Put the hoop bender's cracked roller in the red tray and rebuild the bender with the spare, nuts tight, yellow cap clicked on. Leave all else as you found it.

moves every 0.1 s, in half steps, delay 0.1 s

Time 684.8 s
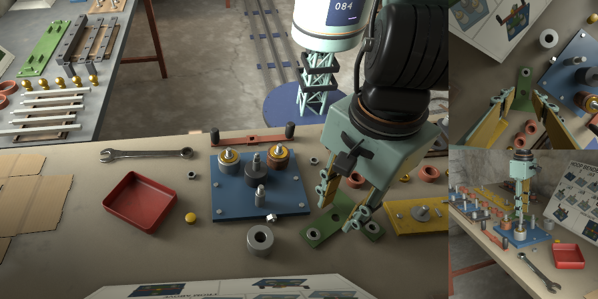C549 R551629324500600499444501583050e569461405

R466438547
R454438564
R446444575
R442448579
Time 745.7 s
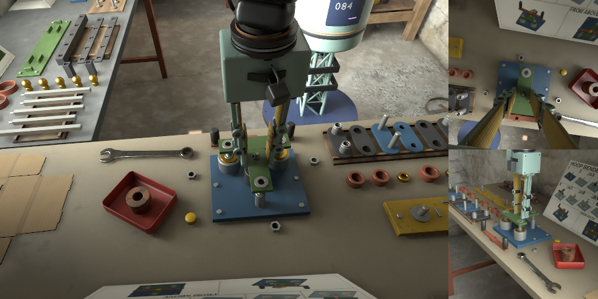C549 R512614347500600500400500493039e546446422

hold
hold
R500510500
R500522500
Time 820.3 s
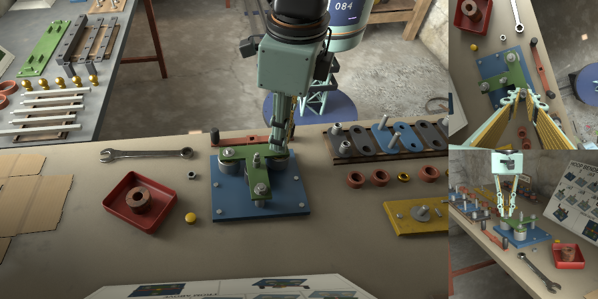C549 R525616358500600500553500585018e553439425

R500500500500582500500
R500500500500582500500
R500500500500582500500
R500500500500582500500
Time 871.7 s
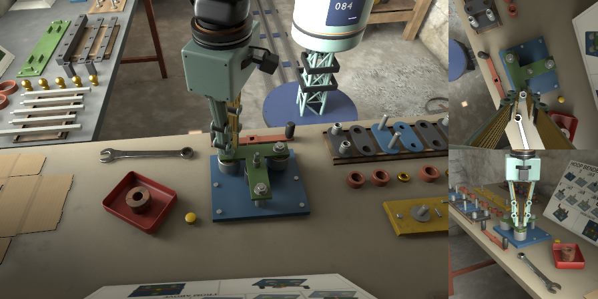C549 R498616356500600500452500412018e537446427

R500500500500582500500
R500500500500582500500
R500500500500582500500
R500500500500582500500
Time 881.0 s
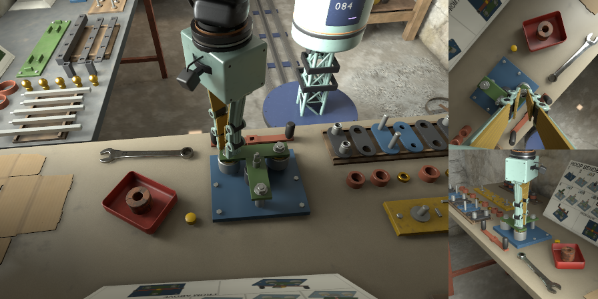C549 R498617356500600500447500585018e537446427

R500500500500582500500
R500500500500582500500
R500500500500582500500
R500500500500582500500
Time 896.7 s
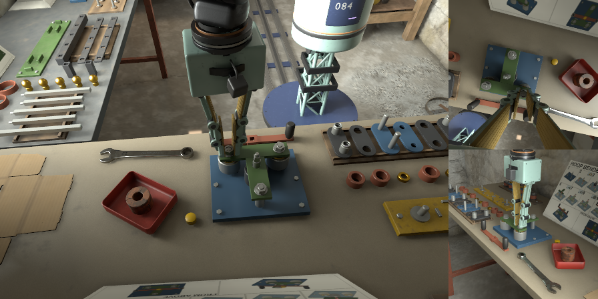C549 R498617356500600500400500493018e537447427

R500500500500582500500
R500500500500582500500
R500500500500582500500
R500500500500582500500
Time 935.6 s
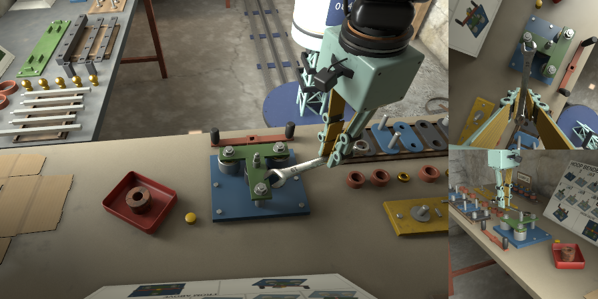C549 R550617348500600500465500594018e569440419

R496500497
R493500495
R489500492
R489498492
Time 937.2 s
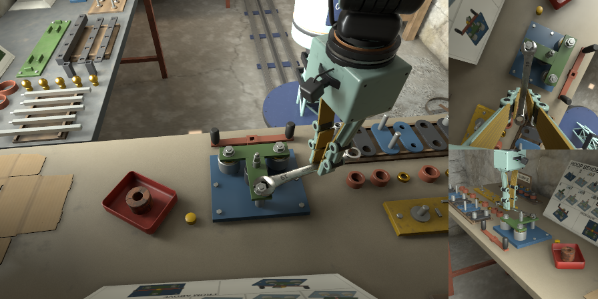C549 R545618344500600501466499594018e565444417

R509500473498524501500
R509500461497532499500
R508500455497538499500
R507500452496538500500
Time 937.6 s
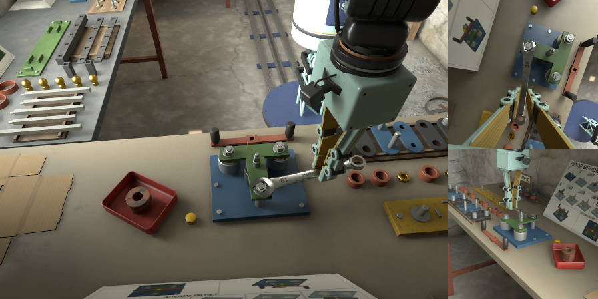C549 R546618340499600502480498598018e567446415

R504500451493538499500
R501500450493538499500
R497500450491538500500
R494500449491540500500
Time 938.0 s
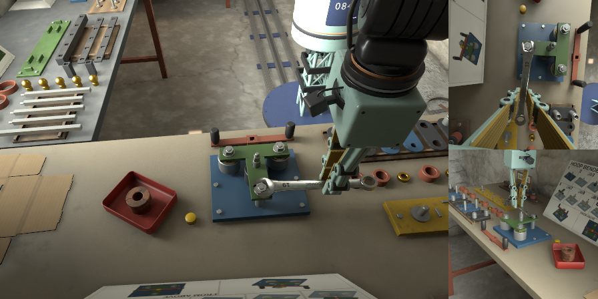C549 R547618332500600504505496600018e568452411

R492500450491540500500
R490500449492540502500
R485500449492540502500
R481500449490542503500
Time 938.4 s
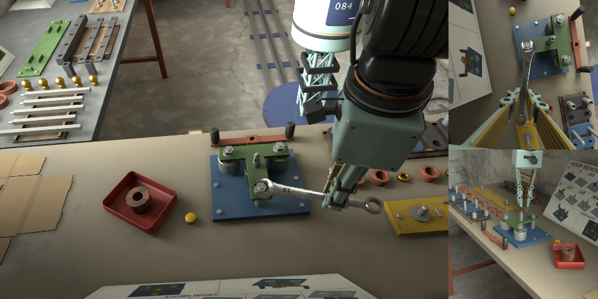C549 R546618323500600504530496595018e567458408

R479500450490542503500
R475500452490540503500
R474500455491538505500
R475500459491536505500
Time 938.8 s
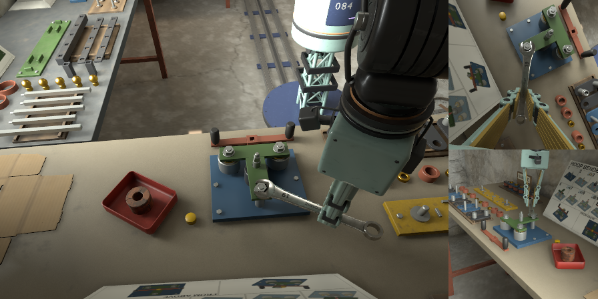C549 R542618315501600504555496584019e565465404

R477498464491530505500
R481500472493524504500
R485498479
hold
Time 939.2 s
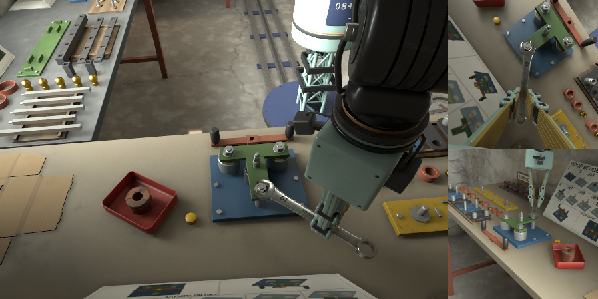C549 R540618311501600503566497575019e564468403

hold
R485498479493518504500
R477498473495524503500
hold
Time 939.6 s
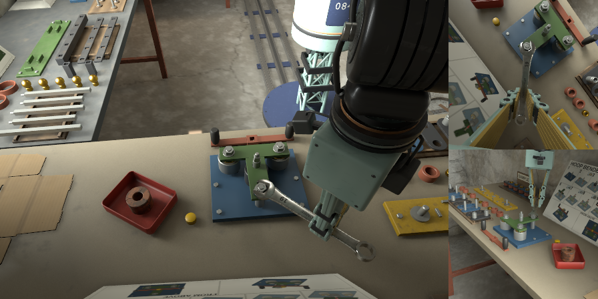C549 R539618310501600502569498572019e563469403

hold
R488498486494510505500
hold
hold
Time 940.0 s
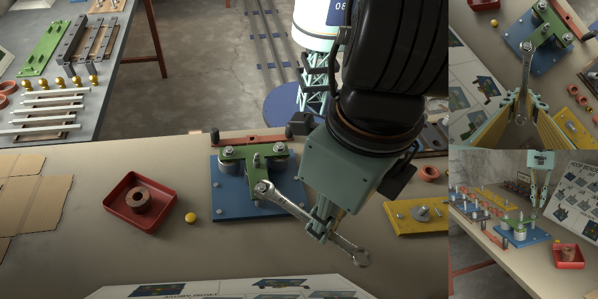C549 R538618309501600502571498570019e563469403

R498498496496496505500
R508498507495486503500
R514496506496486502500
R517496498
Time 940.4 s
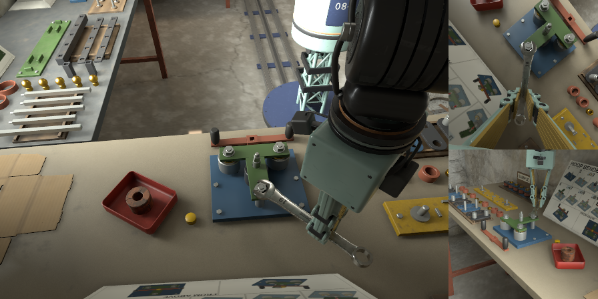C549 R538618310500600500568500573018e564466404

R523496488
R527496486
R525496487
R518494491
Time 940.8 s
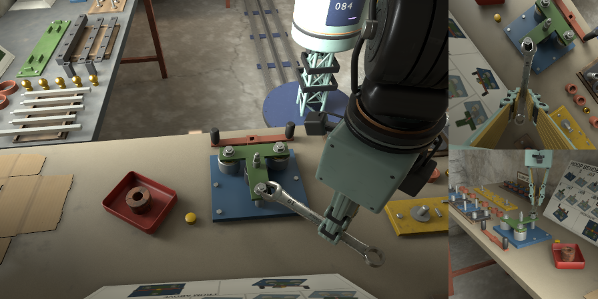C549 R543617308500600500566500575018e566466403

R509490495
R503484501
R499470503
R492456506
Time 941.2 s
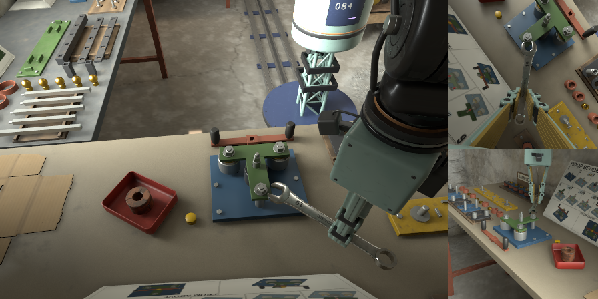C549 R546616307500600500566500575018e568465403

R473452518502496499500
R449460533502492499500
R426476549502488499500
R414484560502486499500
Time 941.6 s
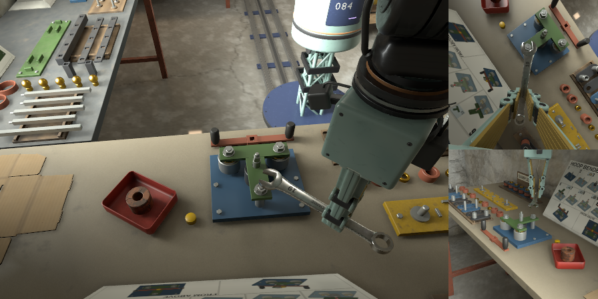C549 R538606312500600499562501578018e563456409

R406496566503482501500
R406498566503480501500
R407498564503478501500
R405500565503478501500
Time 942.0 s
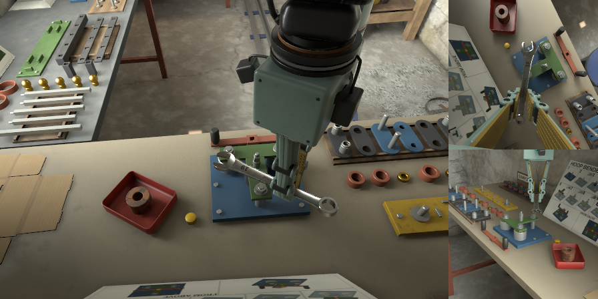C549 R521605324501600499553501585018e553452415

R406500566504478503500
R406502566504478503500
R405506565504478503500
R407516564501478502500
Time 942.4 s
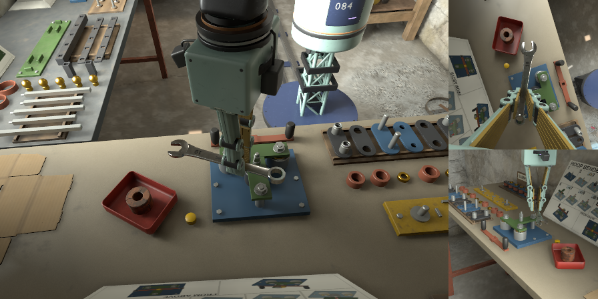C549 R500606338501600500537500593018e541449422

R409526563501478502500
R411530564501478502500
R410536562502478504500
R412540561502480504500
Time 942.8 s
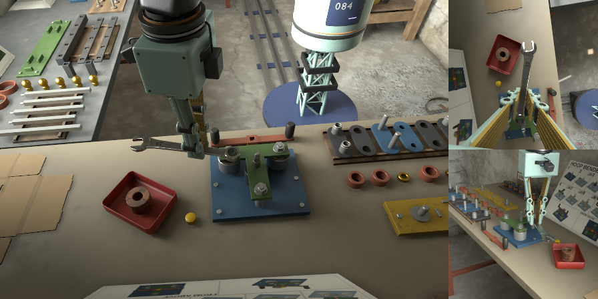C549 R480611351501600500521500598018e528451429

R414544560501480502500
R417548558501482502500
R429554550499488503500
R445558537500492504500
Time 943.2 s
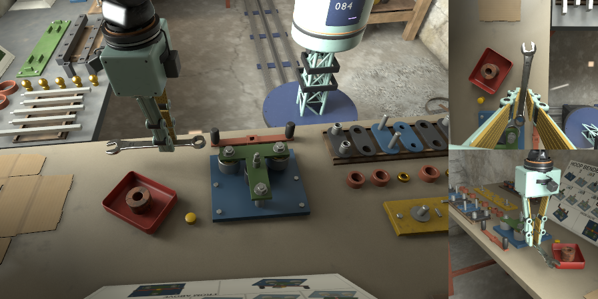C549 R462620364502600500505500600018e515457433

R470558520
R489552505502498504500
R500536500
R502520499
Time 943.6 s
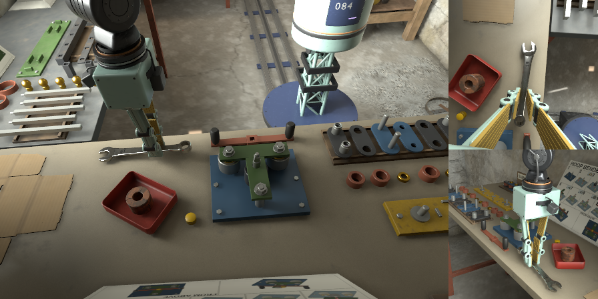C549 R453634369500600501501499600018e508466433

R504510500
hold
hold
hold
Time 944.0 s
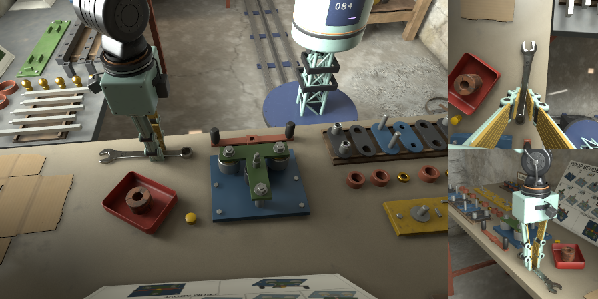C549 R454635369499600500501500600018e508466433

R500502500499500498516
hold
hold
hold
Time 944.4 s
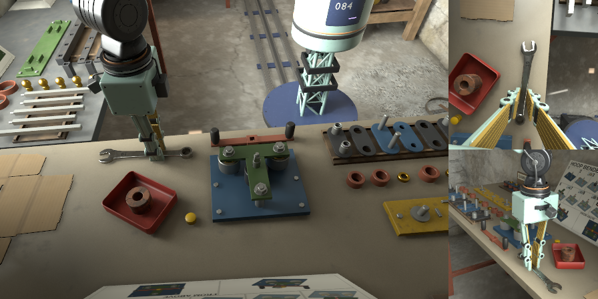C549 R454635369499600500501500600022e508466433

hold
hold
R500502500
R500496500
R502488499
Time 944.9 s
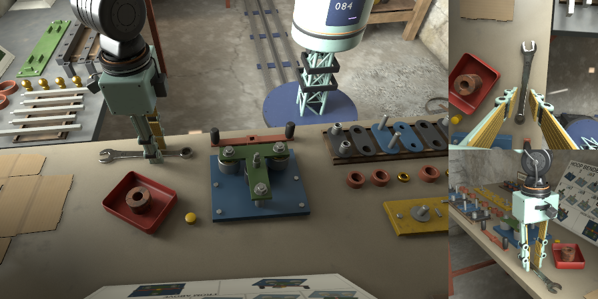C549 R454635369500600500501500600034e507467433

R504468500
R509452500500500500506
R531444504
R558450508502498499500
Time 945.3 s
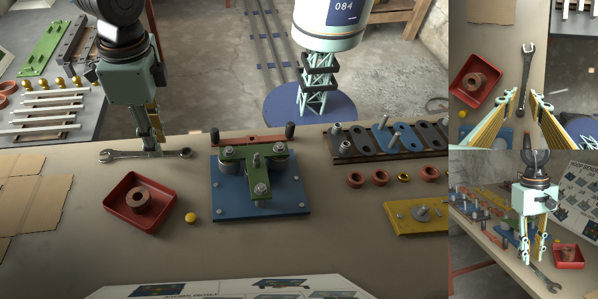C549 R455627370500600500501500600035e509462435

R587456512502496499500
R602464515502496499500
R611470515502494499500
R614476516
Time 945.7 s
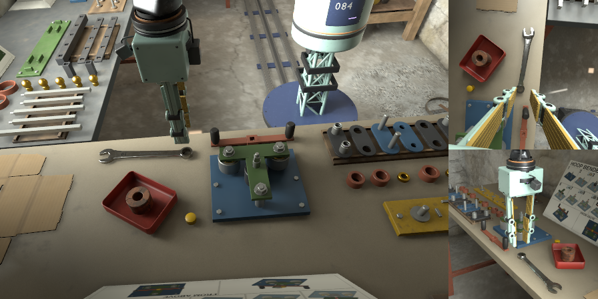C549 R477618373499600499498501600040e524444437

R614478516503496496500
R612480517503494496500
R608486517503494496500
R599498512
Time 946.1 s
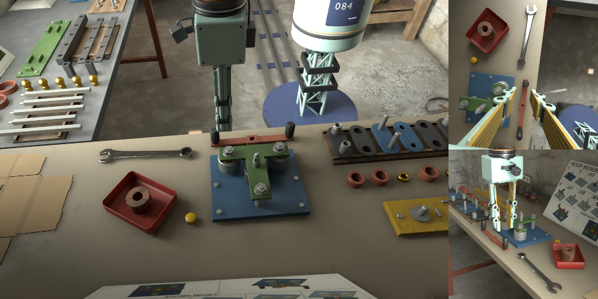C549 R498614376498600499495501600040e535436437

R572518508503498496500
R546532506
R520532503
R505520502502500495500
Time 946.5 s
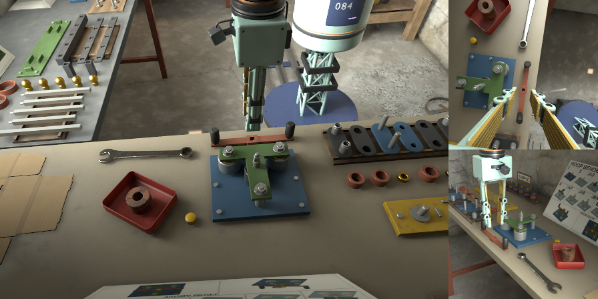C549 R512618378498600500493500600040e543433435

R500508500
hold
hold
hold
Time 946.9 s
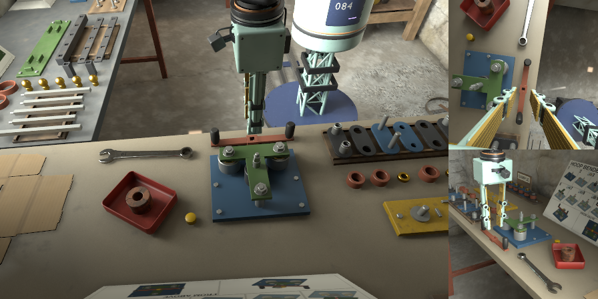C549 R512620378500600500493500600040e542435433

R498512501
R498526501
R498540501
R500546500
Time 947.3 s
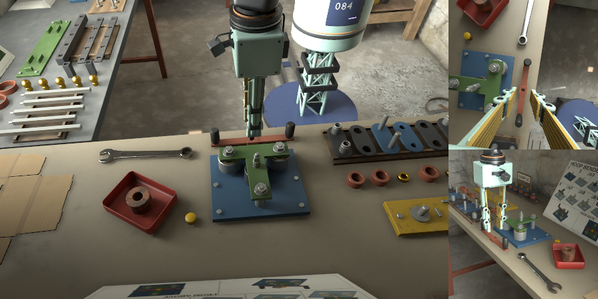C549 R512625378500600501493499600040e540439431

R500546500
R500542500
R500528500
R500518500
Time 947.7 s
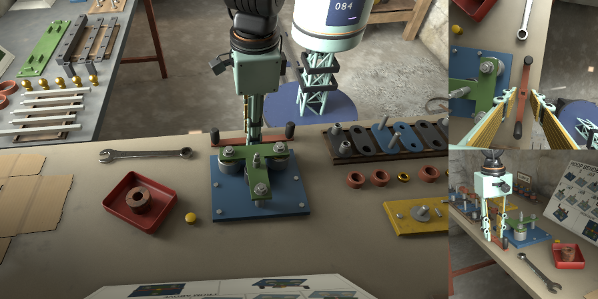C549 R512633378500600501493499600040e538445427

hold
hold
hold
R500500500500500500460
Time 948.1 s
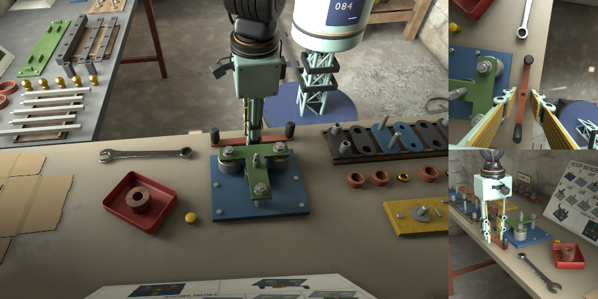C549 R512634378500600500493500600040e538446427

hold
hold
hold
hold
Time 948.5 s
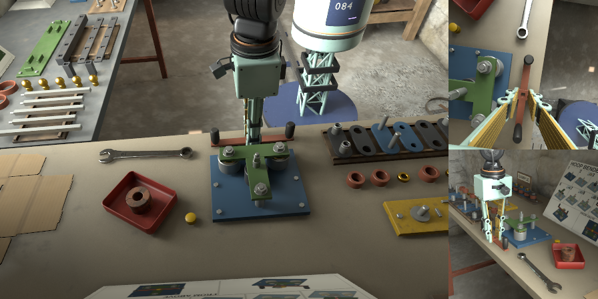C549 R512635378500600500493500600025e538446427

hold
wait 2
R500494500
R500486500
R500466500
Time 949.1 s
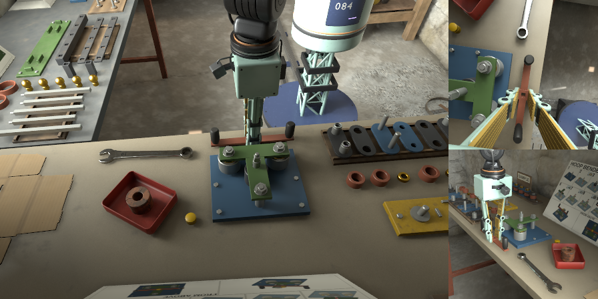C549 R512634378500600500493500600025e538445427

R499446498
R501424493
R500416482
R500426460
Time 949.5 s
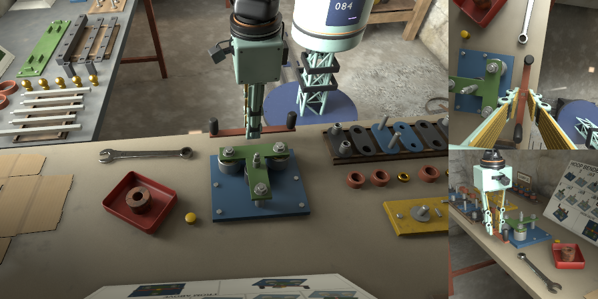C549 R512624378500600500493500600025e541438432

R499442437
R500448417
R499446406
R499454406
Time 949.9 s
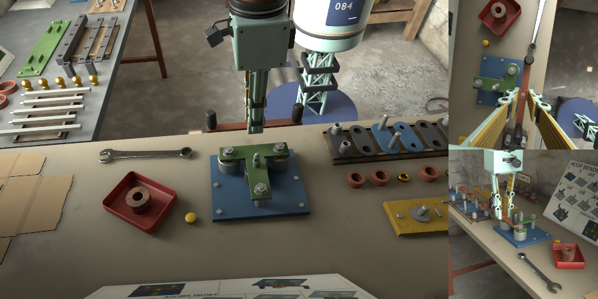C549 R512610366501600501493499600025e545435432

R500472417
R499500442
R499520467
R500526487
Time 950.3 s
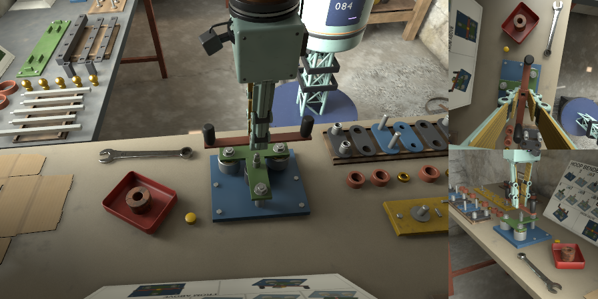C549 R512604348500600502493498600025e548441425

R501518497
R499508503
hold
hold
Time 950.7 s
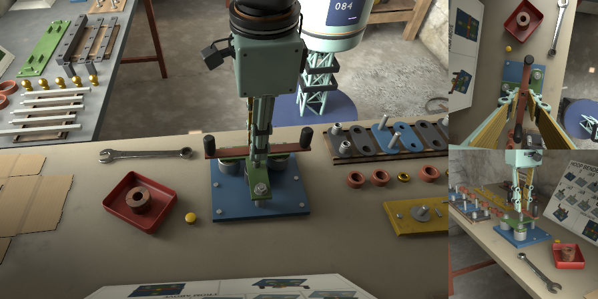C549 R512608347500600500493500600025e547442425

hold
R500506500
R502514499
R502518499
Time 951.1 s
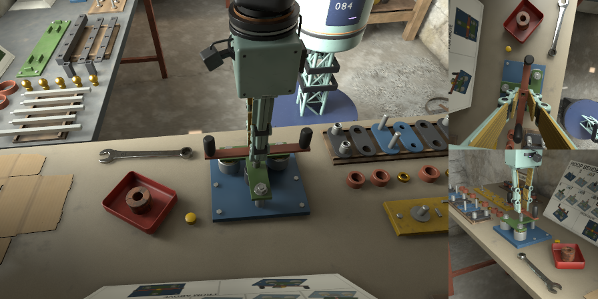C549 R512609347500600500493500600025e547443425

R501512502
R500506500
R500502500
hold
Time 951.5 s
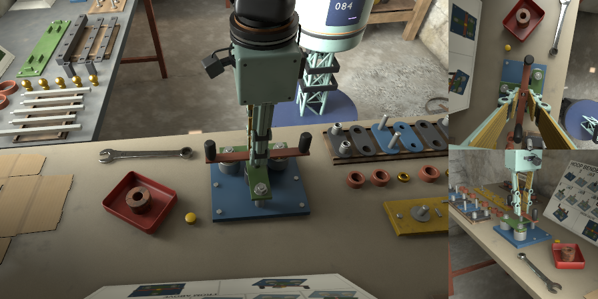C549 R512612347500600500493500600025e547444424

hold
R500504500
R500510500
R500512500
R500508500
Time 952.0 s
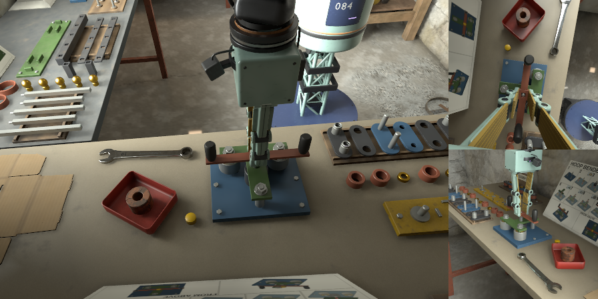C549 R512613347500600501493500600025e546445423

hold
R500500500
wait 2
R500502500500500500511
hold
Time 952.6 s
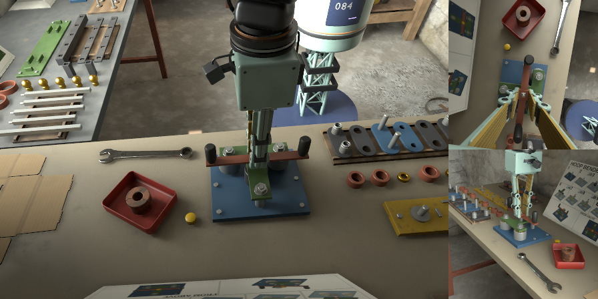C549 R512614347500600500493500600025e546446423

hold
hold
R500496500
R500490500
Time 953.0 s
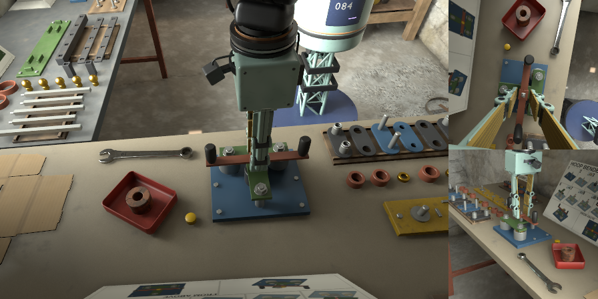C549 R512614347500600500493500600036e546446422

R500478500
R500460500
R494446496500500500504
R480438488500502500500
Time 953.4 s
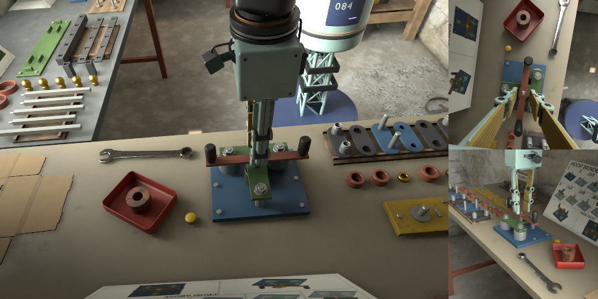C549 R512608347500600500493500600036e547443424

R458442475500504500500
R436452459502508499500
R421466451502510499500
R419482447500508500500
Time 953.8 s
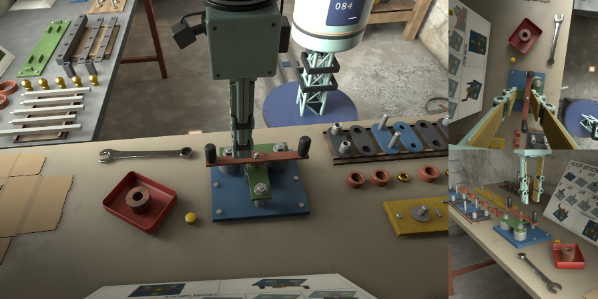C549 R502596340500600500497500600040e545441427

R423498452498508501500
R431518457498508501500
R442544462499508503500
R452566468497508504500
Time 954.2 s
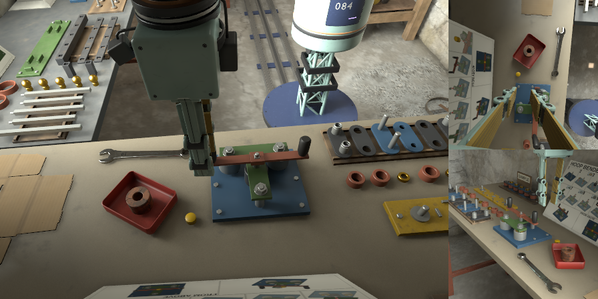C549 R486598330501600502504498600040e534458420

R460584475497508504500
R465596480496508502500
R476592483496508502500
R486576489
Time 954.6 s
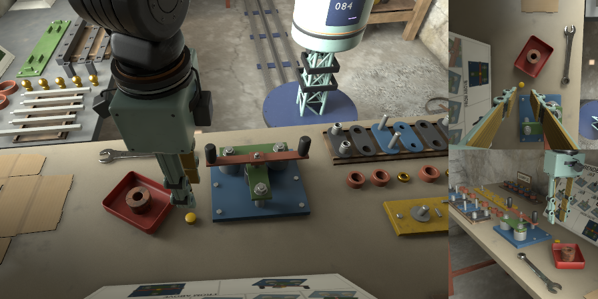C549 R479614325501600502509498600040e529471415

R494552496
R497532499
R500516500
hold
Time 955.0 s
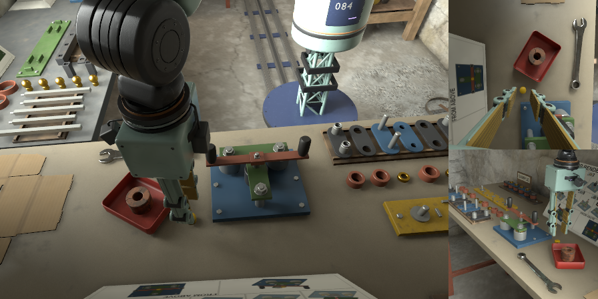C549 R478624325501600501510499599040e527479413

hold
hold
R499514498
R499528498
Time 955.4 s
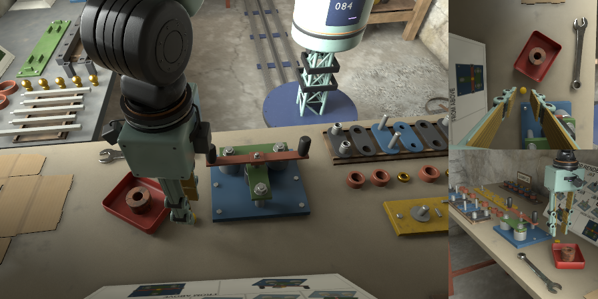C549 R478625325500600500510500599040e527480413

R500542500
R501542502
R500534500
R499522498
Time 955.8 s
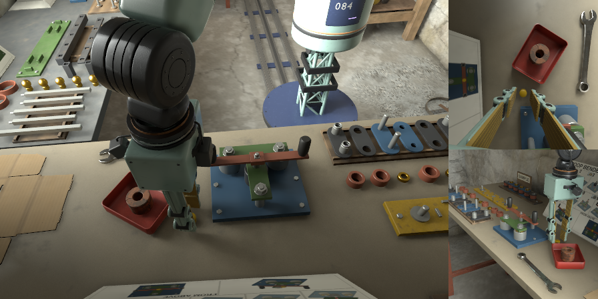C549 R478633325501600501510499599040e526485411

R500510500
R500504500
hold
R500500500500500500460
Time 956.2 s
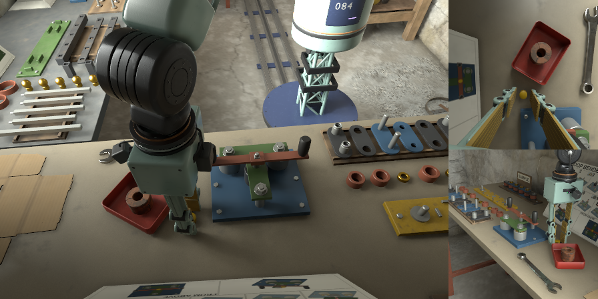C549 R477634325500600500510500599040e526486411

hold
hold
hold
hold
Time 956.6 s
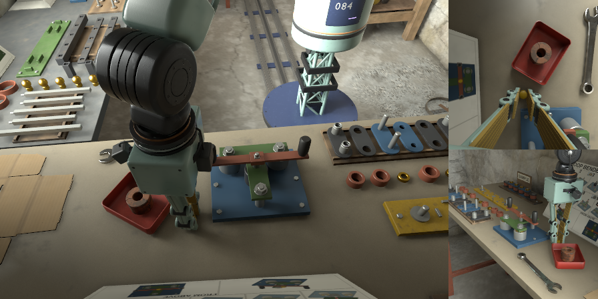C549 R477634325500600500510500599021e526486411

hold
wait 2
R500494500
R500486500
R502470499
